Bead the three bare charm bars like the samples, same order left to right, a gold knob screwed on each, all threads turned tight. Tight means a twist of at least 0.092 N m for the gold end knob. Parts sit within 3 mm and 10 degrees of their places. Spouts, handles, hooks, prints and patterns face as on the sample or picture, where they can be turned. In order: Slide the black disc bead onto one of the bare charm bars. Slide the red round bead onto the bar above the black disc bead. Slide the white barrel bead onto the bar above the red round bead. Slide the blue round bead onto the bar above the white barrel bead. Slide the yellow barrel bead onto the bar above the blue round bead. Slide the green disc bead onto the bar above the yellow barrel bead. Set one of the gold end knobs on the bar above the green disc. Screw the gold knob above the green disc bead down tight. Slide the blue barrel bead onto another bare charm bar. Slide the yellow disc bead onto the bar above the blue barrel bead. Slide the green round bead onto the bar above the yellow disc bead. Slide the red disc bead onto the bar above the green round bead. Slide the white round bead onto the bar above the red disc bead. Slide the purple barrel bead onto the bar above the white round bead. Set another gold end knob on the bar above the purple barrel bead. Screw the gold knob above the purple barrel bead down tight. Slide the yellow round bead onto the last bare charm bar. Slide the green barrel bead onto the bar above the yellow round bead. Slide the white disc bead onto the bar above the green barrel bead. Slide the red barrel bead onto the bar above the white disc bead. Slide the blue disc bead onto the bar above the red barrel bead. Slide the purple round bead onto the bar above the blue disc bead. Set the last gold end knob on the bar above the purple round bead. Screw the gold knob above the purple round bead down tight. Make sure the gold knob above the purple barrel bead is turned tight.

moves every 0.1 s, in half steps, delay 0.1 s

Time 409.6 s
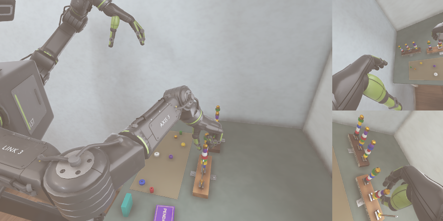C527 R530602379499600500592501539020t515529624i524564625m506564625r490541566l478539560e466560306 L464528442500600500403500477096t515512623i521394624m504394625r487393622l472396602e397507494

R500496494i500495500m500495500
Rt500504500i500495500m500495500
Rt500504500i500495500m500495500
Rt500499500i500498500m500495500
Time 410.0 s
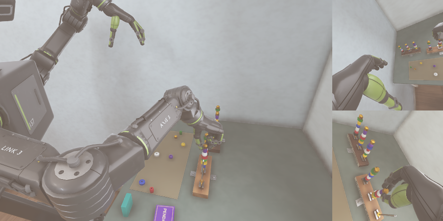C527 R530602378500600500592501539009t515534625i524558626m506558626r490541566l478539560e466560305 L464528442500600500403500477096t515512623i521394624m504394625r487393622l472396602e397507494

Rt500506498i499497499m500498499
Rt501517494i498492497m500494496r500500497l501501498
Rt503527489i498487495m499490494
Rt503528488i498486494m499489494r500500497l501500497
R498496501502500499500i497486494m499488494r500500497l501500498
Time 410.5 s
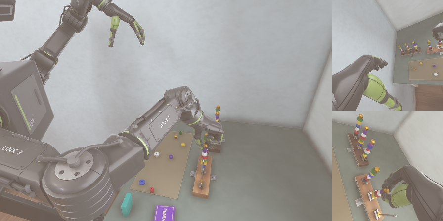C527 R530602378499600500592501539005t515537624i525557625m505556624r490541563l479540557e466560305 L464528442500600500403500477096t515512623i521394624m504394625r487393622l472396602e397507494

Rr500500497l500500498
R500496500500512500500r500500497l500500498
R500496500500534500500r500500497l500500498
R499494498500550500500e511488528
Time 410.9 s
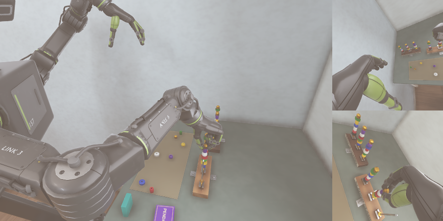C527 R530602379499600500596501528005t514537624i523557625m505556624r490540560l479540555e466560306 L464528442500600500403500477096t515512623i521394624m504394625r487393622l472396602e397507494

R499496498500556500500r500501497l500501498
R499496498499544498500
R499494498499522498500
Rt509527488r499501499l500501498
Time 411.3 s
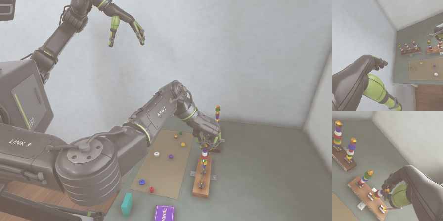C527 R530602379500600500600500499004t511537624i523555625m505557625r490541557l479541553e468559311 L464528442500600500403500477096t515512623i521394624m504394625r487393622l472396602e397507494

hold
hold
R499494496500516500500t510527488m501487493r500501499
R499494496500528500500
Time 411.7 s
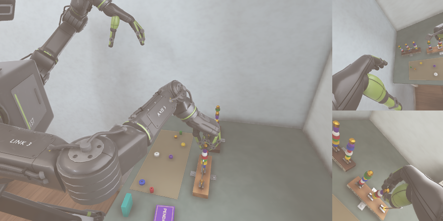C527 R530602379500600501600500494004t511537624i524556625m505558625r490542556l478541551e468559312 L464528442500600500403500477096t515512623i521394624m504394625r487393622l472396602e397507494

R499494496500522500500
hold
Rt512527488m497484492
hold
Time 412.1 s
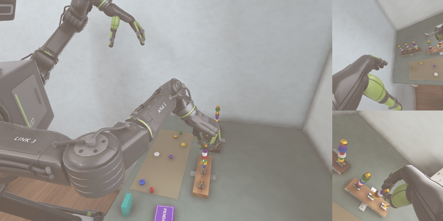C527 R530602379500600501599500485005t511537623i524555625m507559625r490543556l478541551e468559314 L464528442500600500403500477096t515512623i521394624m504394625r487393622l472396602e397507494

R499496496t510520492i498491496m499487494
R500494496498496501500t503506498i499497499m502497499
R500494496498492501500t500498500i500501500m503504501
R499496498500486500500t499496500i499502500m502506501
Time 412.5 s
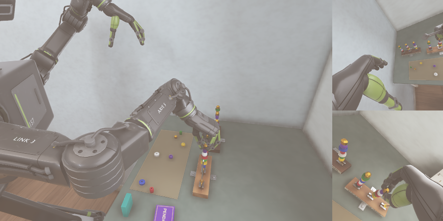C527 R530602378499600500599500488007t511536624i525558625m506557625r490543556l478541551e468558314 L464528442500600500403500477096t515512623i521394624m504394625r487393622l472396602e397507494

R497496499500478500500t499496500i499503500m501508501
R496498500500462500500t502493500i500506499m501508500r500500503l500500503
R496500500501448502500t503494501i499507500m500503500r500499504l500499503e489502466
R497500499501442502500t503497501i499505500m499501500r500498507l501498506
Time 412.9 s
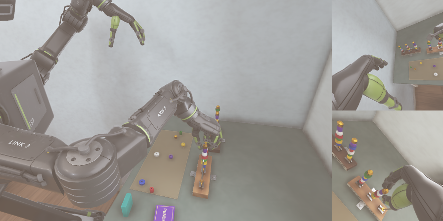C527 R530602378499600500599501515021t512529624i524564625m507566625r490542559l478541553e467559308 L464528442500600500403500477096t515512623i521394624m504394625r487393622l472396602e397507494

R500498500502446499500t502499500i500501500r500499504l500499503
R500500500502466499500r500501503l500500503
Rt501500500r500500502l500500502
R496498500r500500502
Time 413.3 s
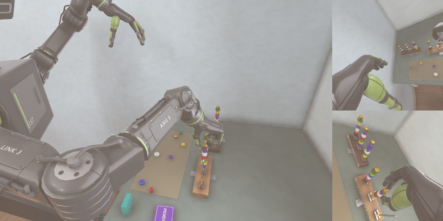C527 R530602379499600500592500540022t514528624i524565625m506566625r490542563l478540557e466560305 L464528441499600500403499477096t515512623i521394624m504394625r487393622l472396602e397506494

Ri500500501
Rt501505500i500497501m500495500r500499502l501499502
Ri500496500
R497498499497500499500t500505500i499494500m500494500
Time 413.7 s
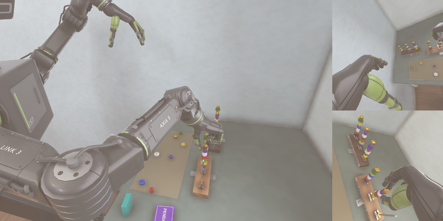C527 R530602379499600501592500540016t515531624i524563626m506562626r490540566l479539560e466560305 L464528442500600500403500477096t515512623i521394624m504394625r487393622l472396602e397506494

Rt500504500i499494500m500494500
Rt500504500i500495500m500494500
Rt500504500i500499499m500499499
Rt500505498i499496498m500496498
Rt502515494i498491497m499492496r500500497l500501498
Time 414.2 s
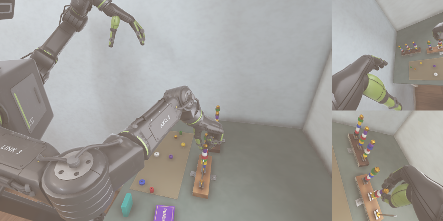C527 R530602378500600499592500540008t515536624i524559625m506558626r490540566l479539560e466560305 L464528442500600500403500477096t515512623i521394624m504394625r487393622l472396602e397506494

Rt503524489i497486495m499486493l501500497
Rt503526488i497485494m499486492r500500497l501500497
R497496499t503525489m500487493r500500497l501500497
Rt502518493i498489496m500491496r500500497
R497496499500504500500t502517493r500500497l500500498
